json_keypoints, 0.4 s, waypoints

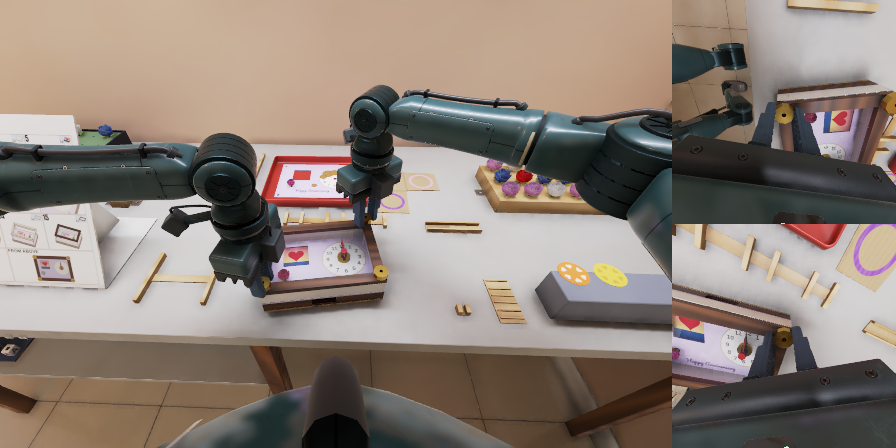R 528 -58 76, 1 0 -100, 58 -81 1, 22. L 374 116 78, 1 -1 -100, 98 -21 1, 22. Base. Head 0 44. Camera 111 0 459, 72 0 -69, 0 -100 0
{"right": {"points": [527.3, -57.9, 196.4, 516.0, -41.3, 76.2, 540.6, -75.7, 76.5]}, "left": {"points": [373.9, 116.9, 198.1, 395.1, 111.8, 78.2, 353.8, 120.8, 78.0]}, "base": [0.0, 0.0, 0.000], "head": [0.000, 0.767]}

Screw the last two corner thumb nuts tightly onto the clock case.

{"right": {"points": [528.1, -58.8, 196.2, 529.8, -48.8, 76.2, 527.8, -68.9, 76.2]}, "left": {"points": [374.4, 116.0, 198.5, 380.7, 107.9, 78.6, 368.6, 124.2, 78.5]}, "base": [0.0, -0.1, 0.000]}
